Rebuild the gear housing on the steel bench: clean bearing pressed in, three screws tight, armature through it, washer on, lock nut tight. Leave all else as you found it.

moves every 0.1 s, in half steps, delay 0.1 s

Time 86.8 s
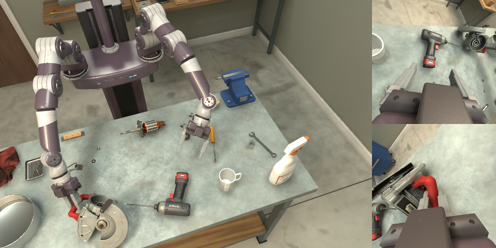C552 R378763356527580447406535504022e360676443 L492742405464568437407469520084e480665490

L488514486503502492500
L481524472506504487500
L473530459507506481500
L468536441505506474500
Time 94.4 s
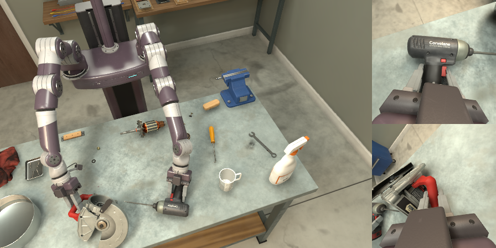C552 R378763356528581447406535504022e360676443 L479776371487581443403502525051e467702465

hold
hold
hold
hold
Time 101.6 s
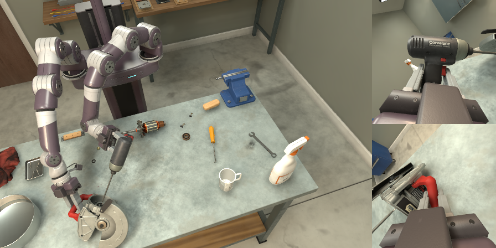C552 R378763356527581447406534504022e360676443 L431727402578496438462576447051e406674474

hold
hold
hold
hold
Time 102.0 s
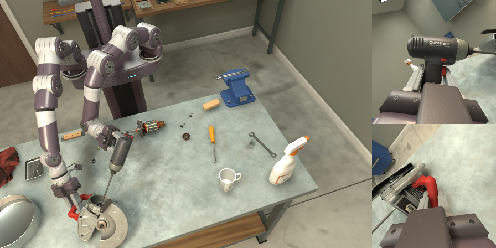C552 R378763356527581447406534504022e360676443 L431727402578496438462576447051e406674474

hold
hold
hold
hold
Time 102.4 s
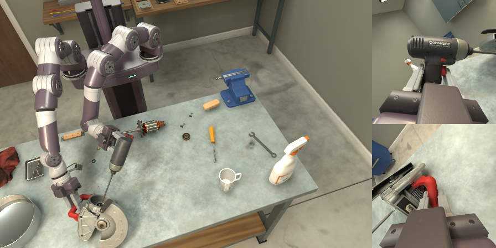C552 R378763356527581447406534504022e360676443 L431727402578496438462576447051e406674474

hold
hold
hold
hold
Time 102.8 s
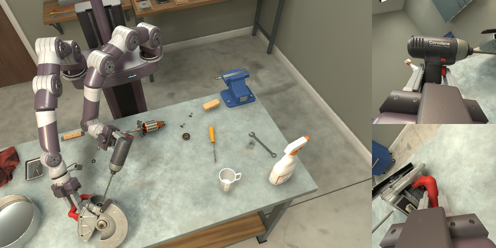C552 R378763356527581448406534504022e360676443 L431727402578496438462576447051e406674474

hold
hold
hold
hold
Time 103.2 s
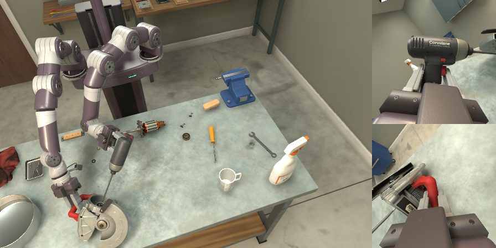C552 R378763356527581448406534504022e360676443 L431727402578496438462576447051e406674474

hold
hold
hold
hold
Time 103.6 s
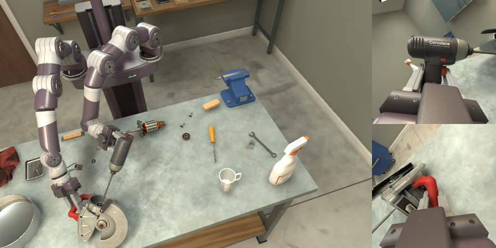C552 R378763356527581447406534504022e360676443 L431727402578496438462576447051e406674474

hold
hold
hold
hold
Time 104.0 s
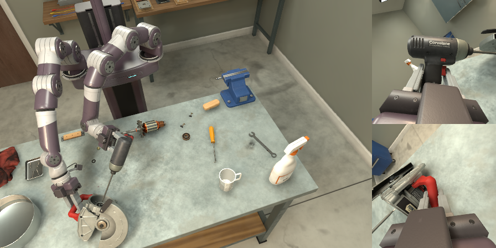C552 R378763356527581447406534504022e360676443 L431727402578496438462576447051e406674474

hold
hold
hold
hold
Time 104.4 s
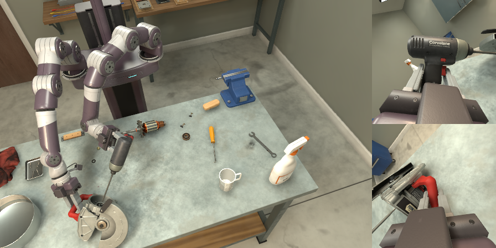C552 R378763356527581448406534504022e360675443 L431727402578496438462576447051e406674474

hold
hold
hold
hold
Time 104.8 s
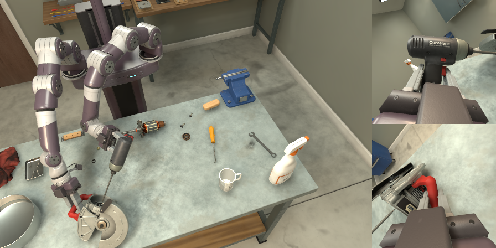C552 R378763356527581448406534504022e360675443 L431727402578496438462576447051e406674474

hold
hold
hold
hold
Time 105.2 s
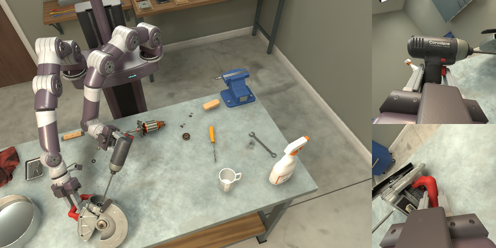C552 R378763356527581448406534504022e360675443 L431727402578496438462576447051e406674474

hold
hold
hold
hold
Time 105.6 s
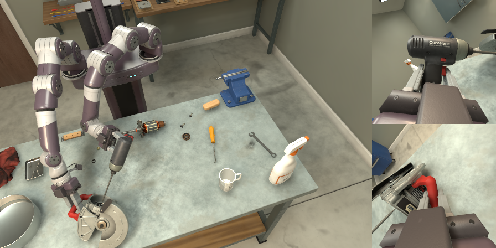C552 R378763356527581448406534504022e360675443 L431727402578496438462576447051e406674474

hold
hold
hold
hold
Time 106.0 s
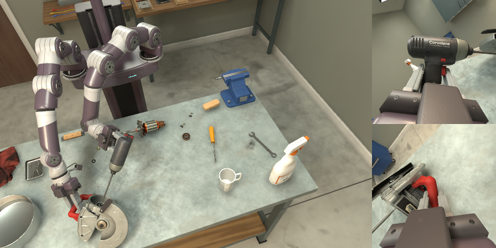C552 R378763356527581448406534504022e360675443 L431727402578496438462576447051e406674474

hold
hold
hold
hold
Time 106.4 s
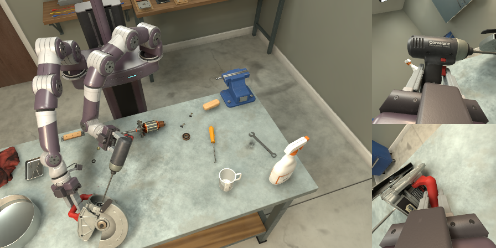C552 R378763356527581448406534504022e360675443 L431727402578496438462576447051e406674474

hold
hold
hold
hold
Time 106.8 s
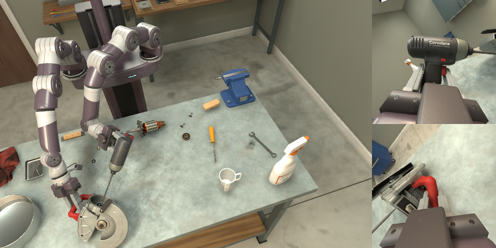C552 R378763356527581448406534504022e360675443 L431727402578496438462576447051e406674474

hold
hold
hold
hold
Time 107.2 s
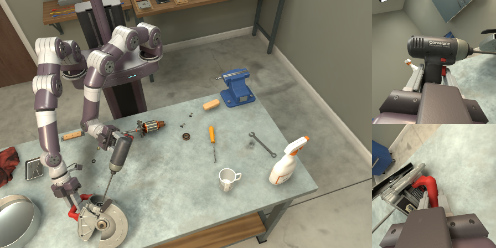C552 R378763356527581448406534504022e360676443 L431727402578496438462576447051e406674474

hold
hold
hold
hold
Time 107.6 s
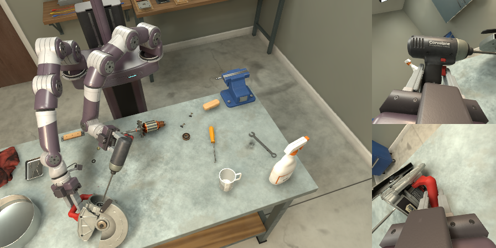C552 R378763356527581448406534504022e360675443 L431727402578496438462576447051e406674474

hold
hold
hold
hold
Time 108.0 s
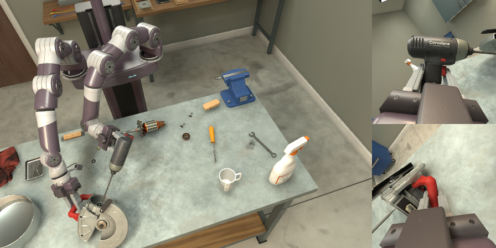C552 R378763356527581448406534504022e360676443 L431727402578496438462576447051e406674474

hold
hold
hold
hold
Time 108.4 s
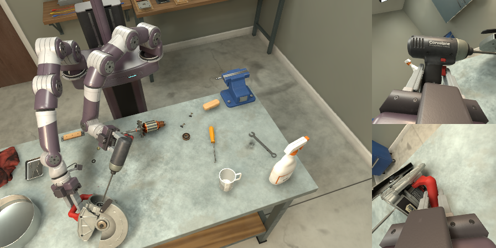C552 R378763356527581447406534504022e360676443 L431727402578496438462576447051e406674474

hold
hold
hold
L502490502
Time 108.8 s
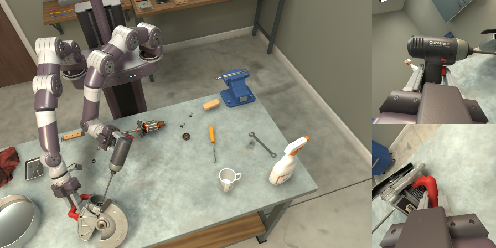C552 R378763356527581447406534504022e360676443 L431727402578496438462576447051e406674474

L504488503496498497500
L504488501497496495500
L504488501497496495500
L504488501496496497500
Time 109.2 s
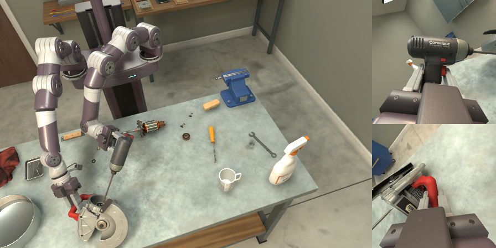C552 R378763356527581448406534504022e360675443 L431726401580493440465576445051e406675474

L504492501
L502494500496498499500
hold
L500494502
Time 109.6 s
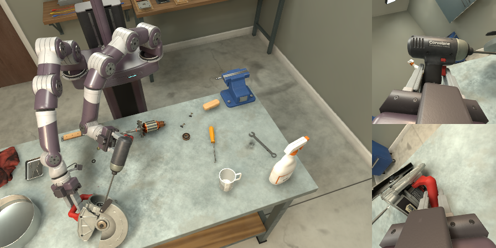C552 R378763356527581448406534504022e360676443 L431725401581492441467576444051e406676473

hold
hold
hold
hold
